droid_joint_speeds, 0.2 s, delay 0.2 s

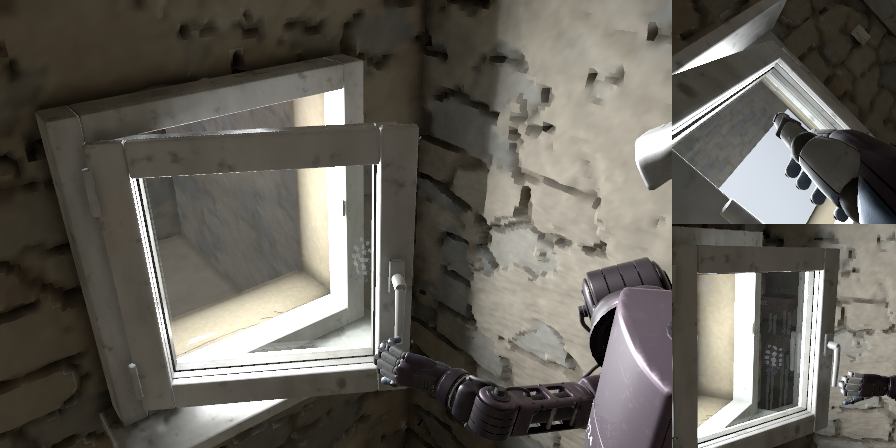R joints -23 27 -15 136 -67 -68 -16, 355 -318 1199, 27 -96 2, 96 27 1, 0, tips 54 80 67, 20 68 88, 4 71 93, -11 66 89, -26 57 77. Torso joints 927. Camera 318 524 1898, 16 -87 -47, -99 -17 -2

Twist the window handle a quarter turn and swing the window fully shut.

[0.04, 0.24, 0.34, -0.21, 0.36, 0.17, 0.18, 1.00, 0.000, 0.000, 0.000, 0.000, 0.000, 0.000, 0.000, 0.000, 0.000, 0.000, 0.000, 0.000, 0.000, 0.000, 0.000, 0.000]
